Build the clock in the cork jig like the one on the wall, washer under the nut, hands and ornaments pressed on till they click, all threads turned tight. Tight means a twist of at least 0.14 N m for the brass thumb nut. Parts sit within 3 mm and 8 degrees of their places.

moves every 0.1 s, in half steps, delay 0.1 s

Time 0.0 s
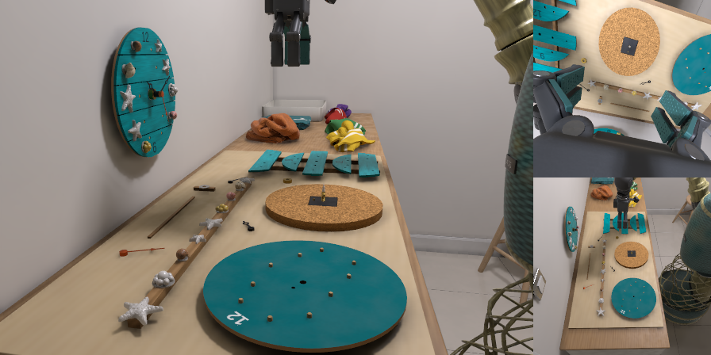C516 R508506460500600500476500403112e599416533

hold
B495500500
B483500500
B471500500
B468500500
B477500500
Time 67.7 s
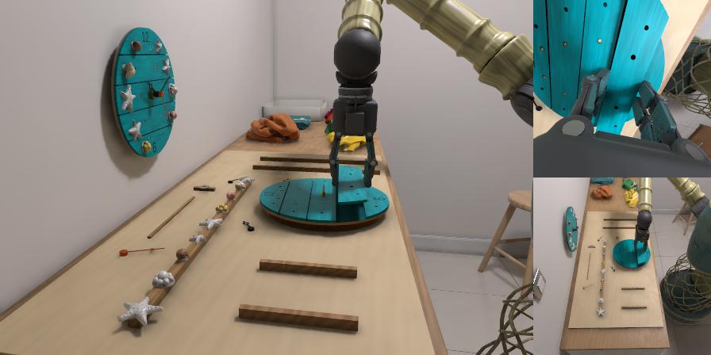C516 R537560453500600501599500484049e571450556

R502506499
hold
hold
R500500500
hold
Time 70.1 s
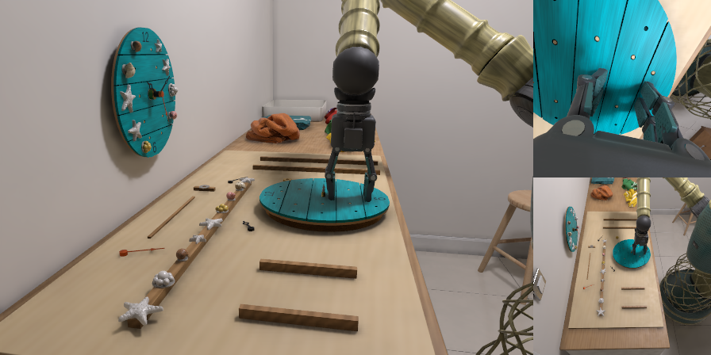C516 R536566453499600500599501484057e568452555

R470458513500514500500e514494516
R443458526500526500494e513500520
R420474534500536500500e508504515
R413492537500546500500e501506504
R411500538500552500500e496504499
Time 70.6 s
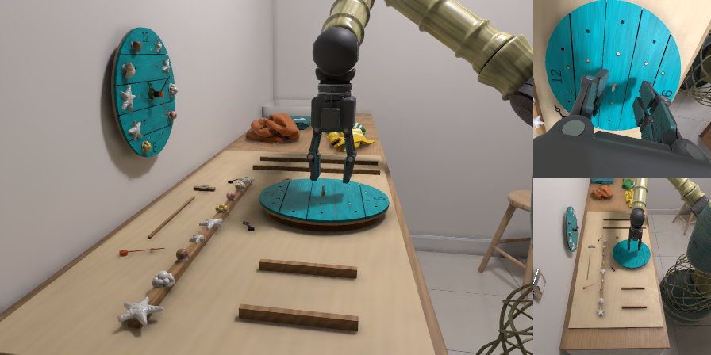C516 R525557458499600500595500468051e572451558

R413500539499554502495e495500497
R415500537499558502500e494500492
R416500535499560502500e491498487
R418502536499560502500e490498483
R418500536499560502495e489498480
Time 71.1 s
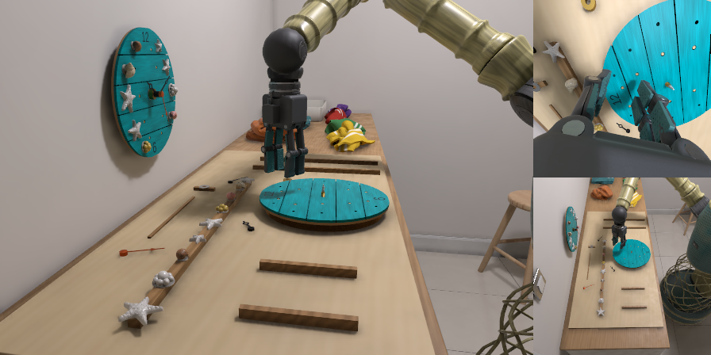C516 R502557468499600499566500425046e570452557

R418500536501560504500e485500477
R415500537501560504500
R413500537501556502500
R413500539501554502500e477508471
R411506538501550502500e472516474
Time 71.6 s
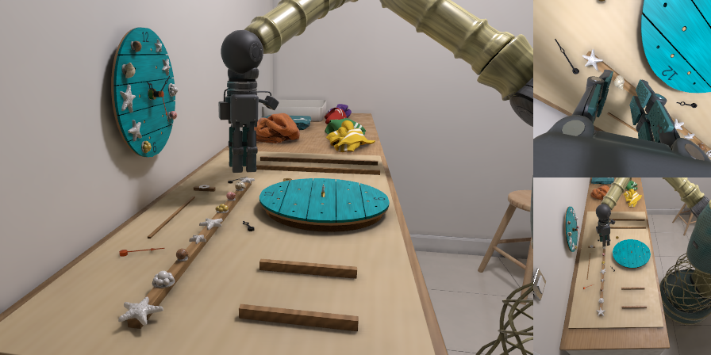C516 R479557478498600500517500401041e565452551

R415514537499544504500e469522475
R439530527499532504500e473522478
R465542515501520502500e477522484
R486534507
R498518501
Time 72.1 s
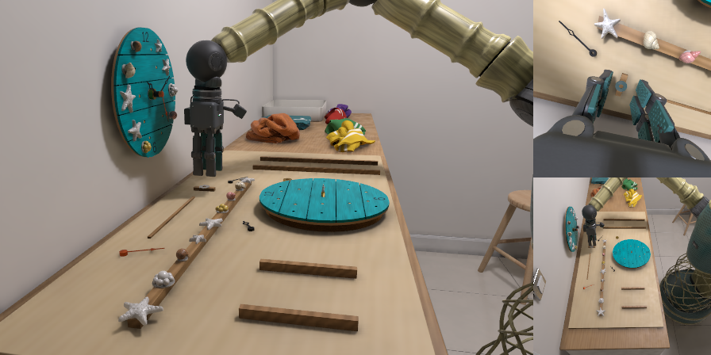C516 R461563486496600500481500402041e558458545

R502506501
R501502498
hold
hold
hold
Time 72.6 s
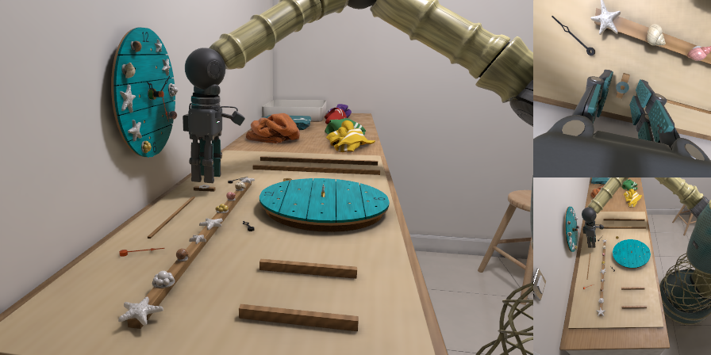C516 R460566487496600501481500402041e557459544

hold
hold
R496514499
R492528500
R492530500
R496518499
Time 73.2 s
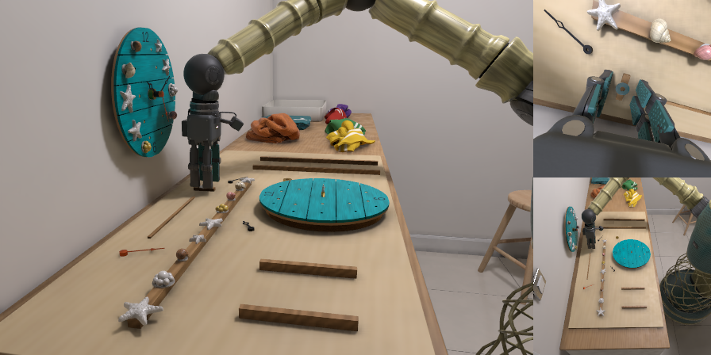C516 R459570487496600501481500402041e555461543

R501506498
hold
hold
R500500500500500500474
hold
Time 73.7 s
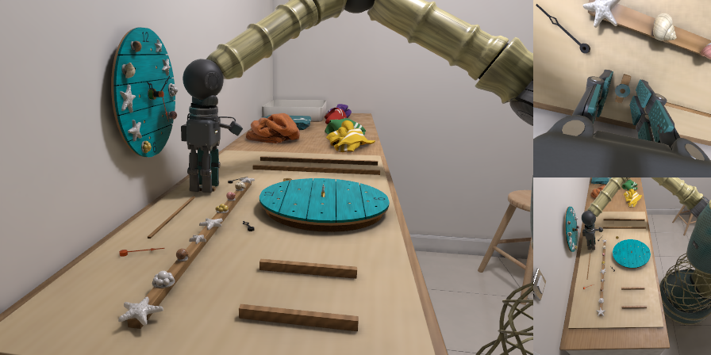C516 R459571487496600501481500402041e554462543

hold
hold
hold
hold
R507486498
R516470496e514484508
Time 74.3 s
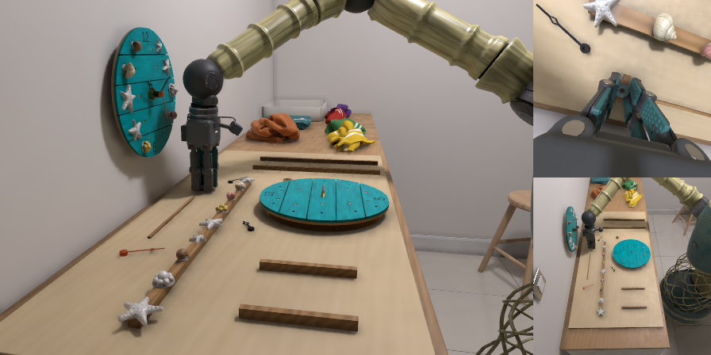C516 R459571487496600501481500402019e554462543

R529446491e527468514
R545430485e538454514
R567436475e544448512
R583454462e545450508
R589476454e539456502
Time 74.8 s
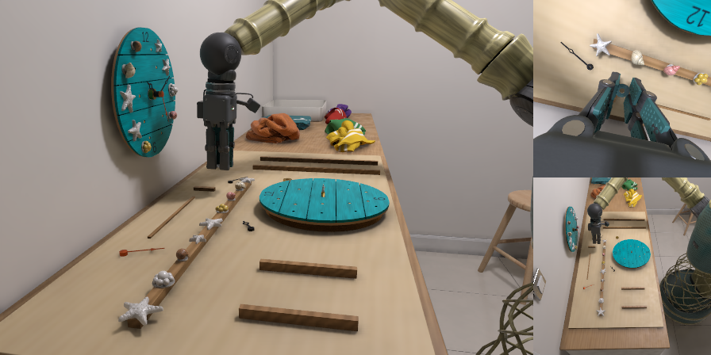C516 R471557482495600501481500402019e563452546

R592492450e532460496
R595500449e529464493
R595500449e527466491
R595498449e526466486
R593500446e526466482
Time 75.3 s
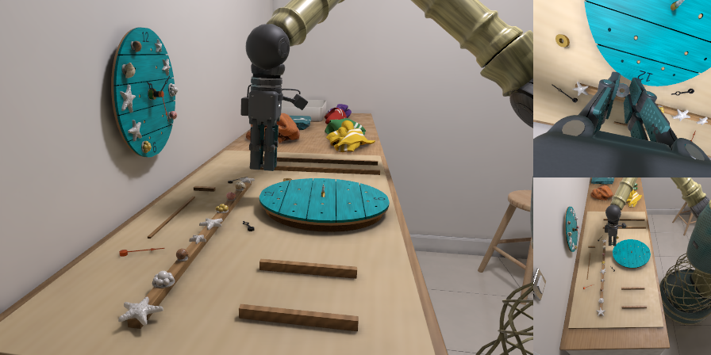C516 R496555469495600501481500402019e572441545

R593502446e523468477
R588502449e521470477
R573508460e514478479
R551516472e505488483
R527516484e497498489
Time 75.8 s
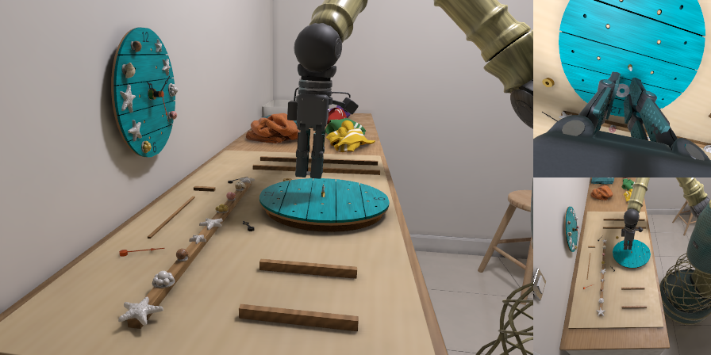C516 R518556457495600501481500402019e579432539

R508512494
hold
hold
hold
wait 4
R509502496
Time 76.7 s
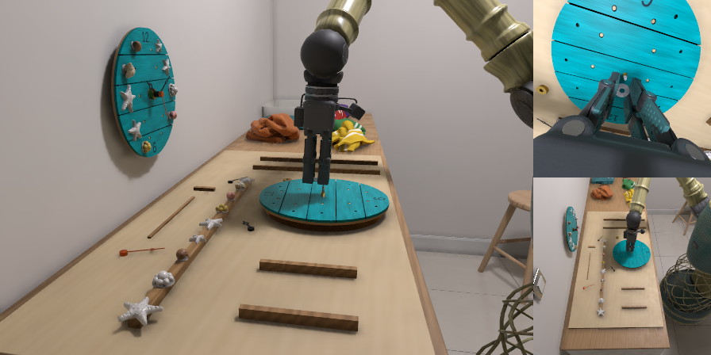C516 R520559456496600501481500402019e578431537

R518502495
R520502495
R513502497
R507512498
R502520499
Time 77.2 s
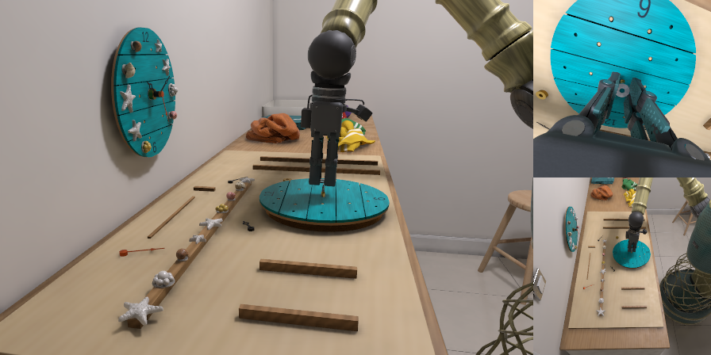C516 R523559455496600501481500402019e579430536

R500524500e487510494
R500524500e486510496
R500518500500502500500
R500510500
hold
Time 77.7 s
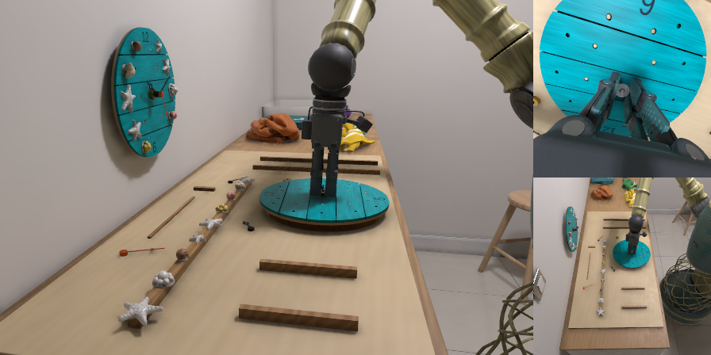C516 R524565455496600501481500402019e576432534

hold
R500500500
hold
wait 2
R500502500500500500511
hold
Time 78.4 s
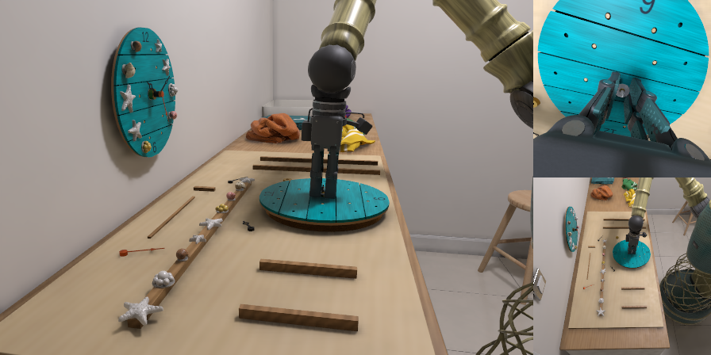C516 R524565455496600501480500402019e576432534

R501502498
hold
R501496498
R500478500
R499458502
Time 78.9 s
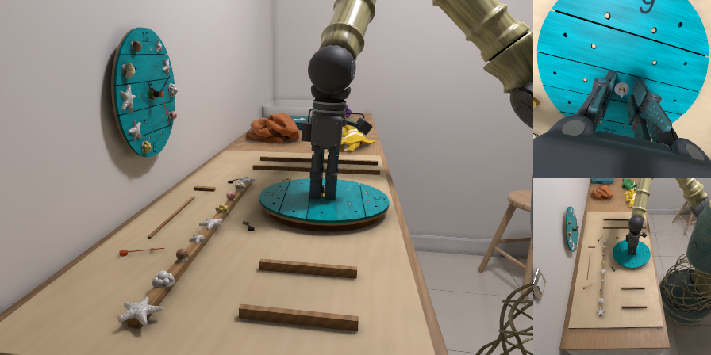C516 R524565455496600501480500402030e576432534

R500456506e522492525
R496466515
R483478547
R473486578501500498503e521518570
R468496597499500498500e519530584
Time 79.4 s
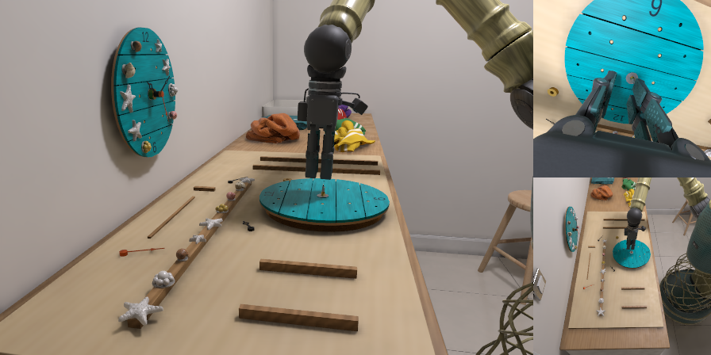C516 R521556462496600501480500402030e582430541

R464504602499500498500e520532580
R464504604501500496500e520532574
R466504603e521532568
R467512601501500498500e518534563
R469524593501498498500e511536553
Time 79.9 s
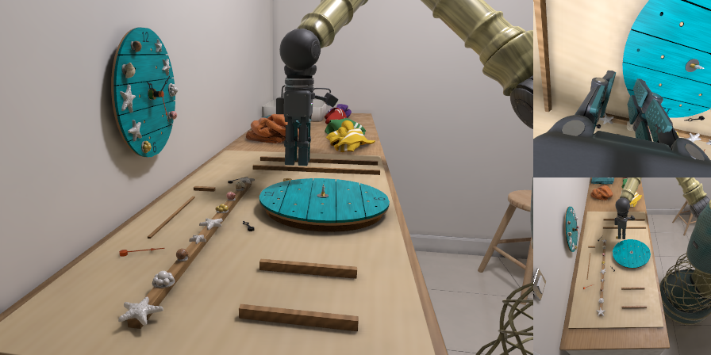C516 R512557490499600500480500402033e587439562

R477538564
R489548534
R495536509
R500518500
R501506498
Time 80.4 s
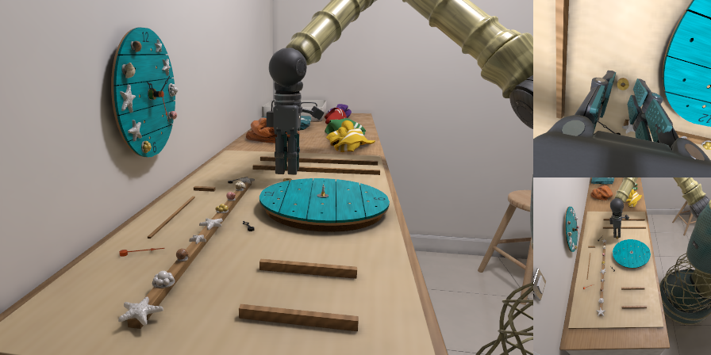C516 R508566502500600500481500402033e586446570

hold
hold
hold
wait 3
R501516498
R501530498e484514500
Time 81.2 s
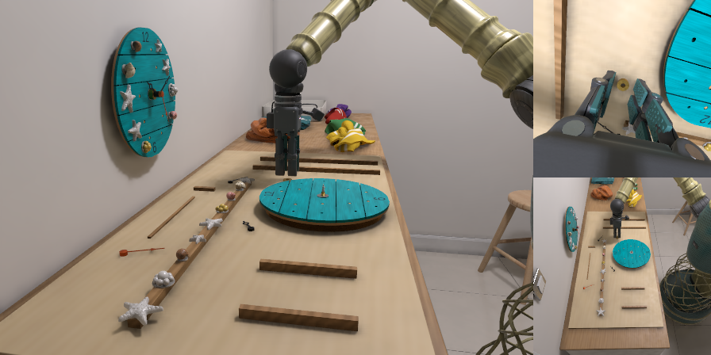C516 R508567502500600500481500402033e586446569

R501530498
R502520501
R502508499
hold
hold
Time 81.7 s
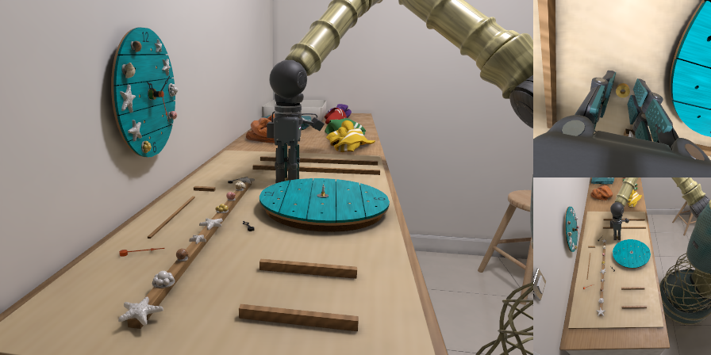C516 R508572502499600500481500402033e583448569

R500500500500502500477
hold
hold
hold
hold
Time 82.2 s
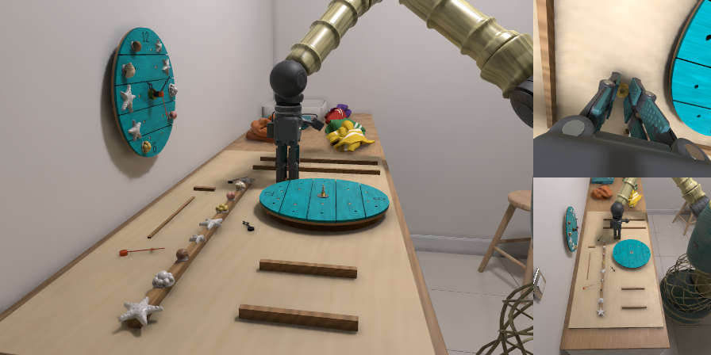C516 R508572502499600500480500402017e583448569

hold
R500484500500500500492
R501466498500496500500
R502444494500484500500e523492514
R505432491501470498500e526496519
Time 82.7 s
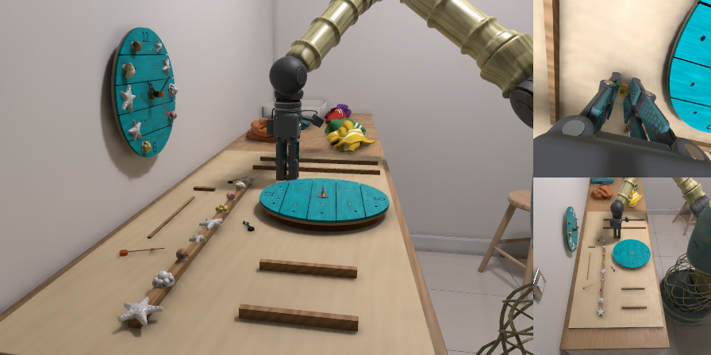C516 R508569502499600500481500402017e585447569

R507438483501444498500e519506522
R509454473500420500500e506516522
R513472468500408500500e496524522
R513484466498406499500e490526516
R514492464498406499500e486528513
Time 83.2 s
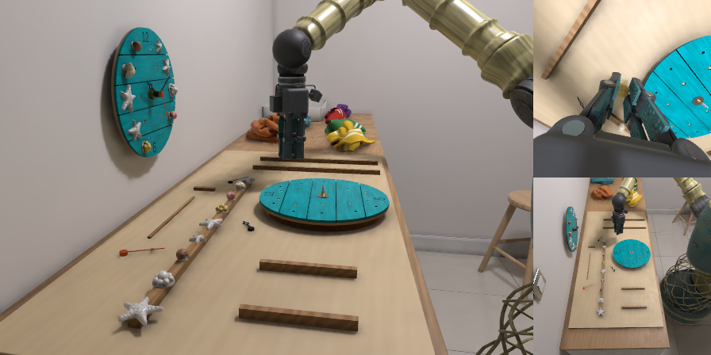C516 R510555496500600501537501407017e588449575

R514496464500404500500e483528510
R513498466500402500500e483528510
R513500468498404499500e481528507
R512500470498404499500e481528507
R515500469500402500500e482526505
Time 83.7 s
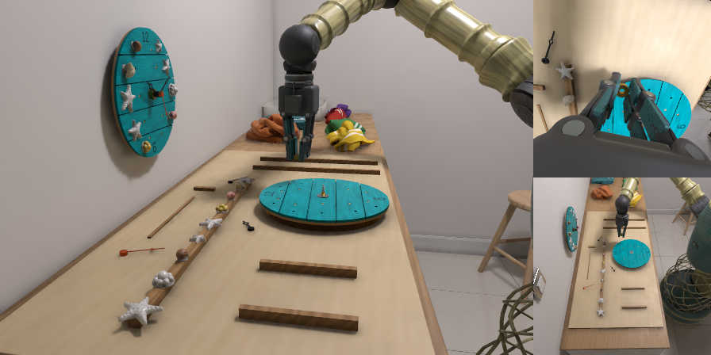C516 R514554488500600500596500471017e584457577

R515500469500402500500e481524503
R513500468498402499500e481524501
R513500468498402499500e482522499
R512500470500404500500e482522499
R513498468500404500500e480522499
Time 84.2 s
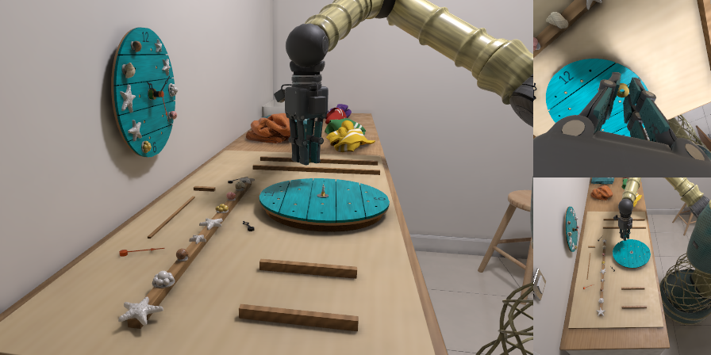C516 R517554479500600500581500558017e579463577

R513500468498402499500
R513500466498402499500
R515500467498404499500e479518492
R516500465500406500500e477520492
R514502462500406500500e475520487
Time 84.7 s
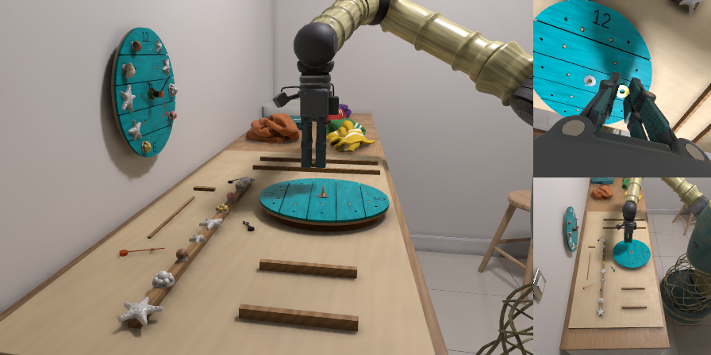C516 R520554472500600500514500599017e573468576

R515502459498406499500e476516483
R518502457498412499500e476514483
R519508462500432500500e474512481
R515514467500454500500
R508514479498478499500
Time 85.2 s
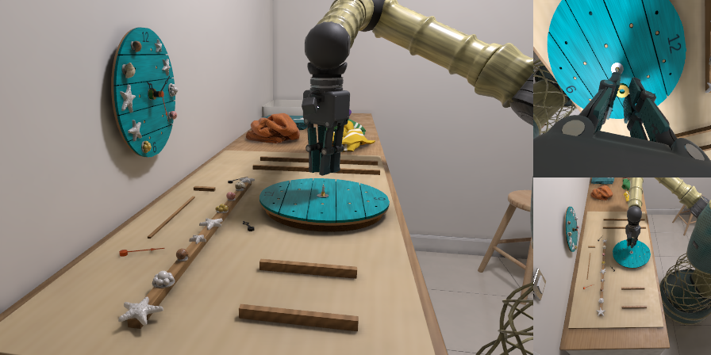C516 R525555460500600500432500573017e566472571

R502510492
R500506500500500500500
hold
hold
hold
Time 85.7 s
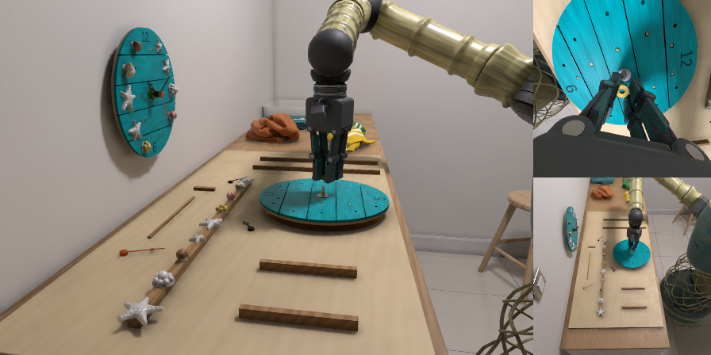C516 R526558458500600500425500566017e564473569

hold
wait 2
R494500492
R487502486
R488502484
R492502490
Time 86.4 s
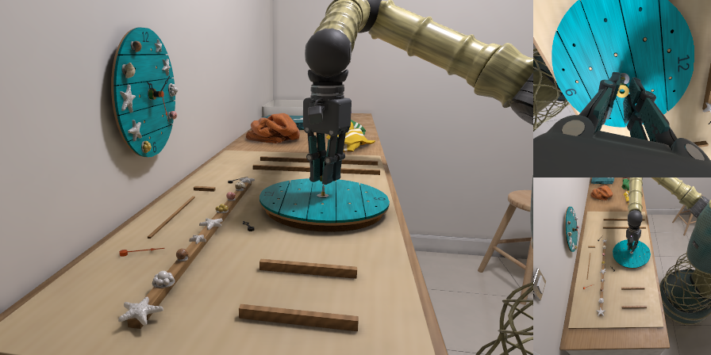C516 R524558456500600500425500566017e563473567

R497510495
R499522498
R500524500
R500518500
R500512500
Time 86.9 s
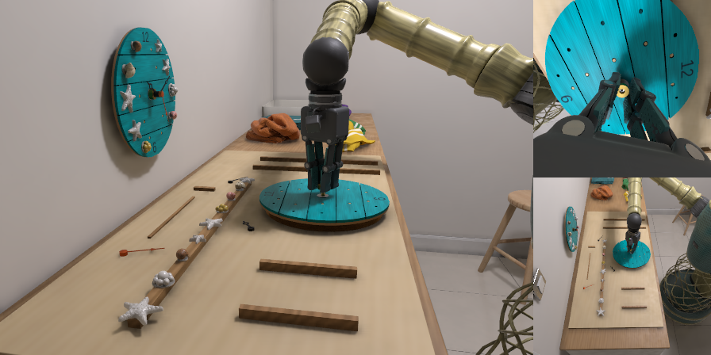C516 R523562455500600500425500566017e561474565

R501508498
R501504498
hold
hold
R500502500
R500504500500506500500
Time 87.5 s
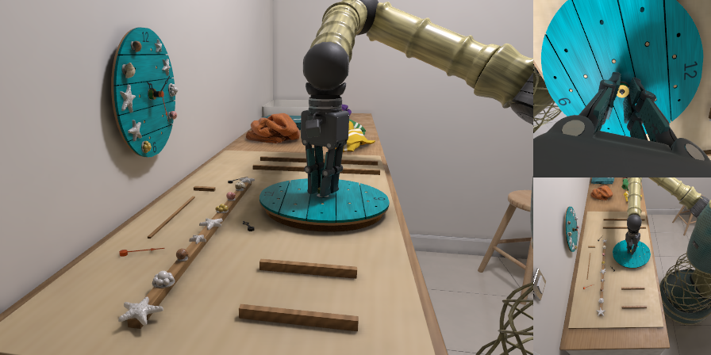C516 R523564455500600500425500566017e560474565

R500502500500544500500e502496501
R500502500500584500500
R500502500500604500500e507474489
R500502500502608501500
R500502500500608500500e510470486
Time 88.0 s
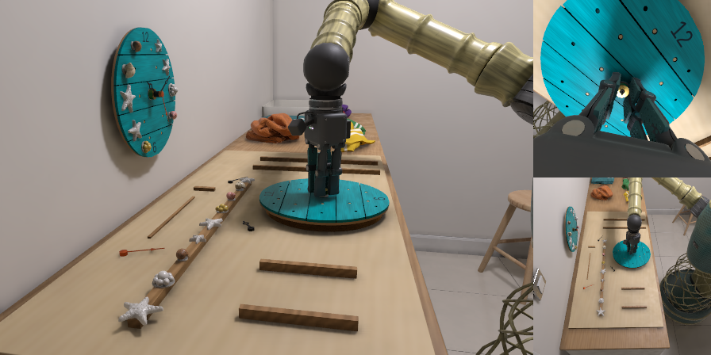C516 R524564455500600500477500597017e561471564

R500502500500608500500
R500502500500608500500e509468484
R500502500502608499500
R500502500500606500500e512464480
R500502500500606500500
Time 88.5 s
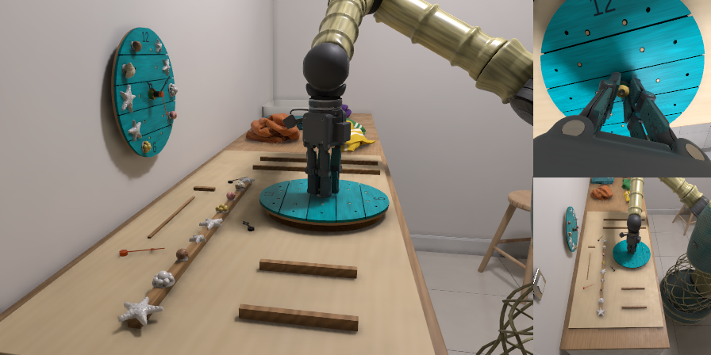C516 R523564455500600500570500572017e564461559

R500502500501608498500e513462475
R500502500502608499500e512460472
R500500500502608501500
R499500502502608501500e516452463
R500500500502608499500
